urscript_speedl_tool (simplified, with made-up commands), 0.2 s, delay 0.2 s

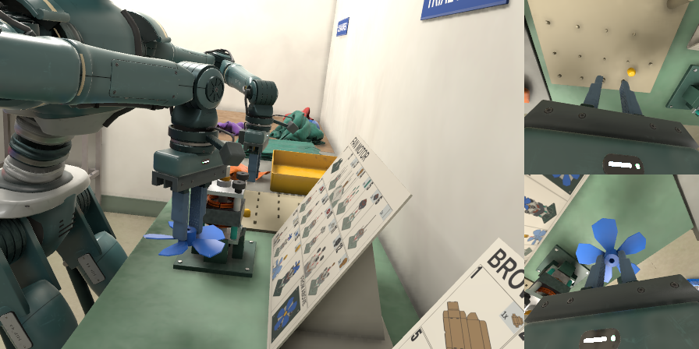R -81 271 639, 1 100 0, -52 0 -85, 25. L 11 320 1136, -1 100 0, -15 -1 -99, 32. Base. Camera 421, 3 27 96, 99 -11 0

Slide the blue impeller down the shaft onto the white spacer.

right: speedl(in_tool([-0.065, -0.182, -0.140, -0.01, 0.00, -0.19]), a=5)
right: rq_move(254)
left: speedl(in_tool([0.000, 0.000, 0.000, 0.00, 0.00, 0.00]), a=5)
left: rq_move(182)
set_base([0.000, 0.000, 0.00])
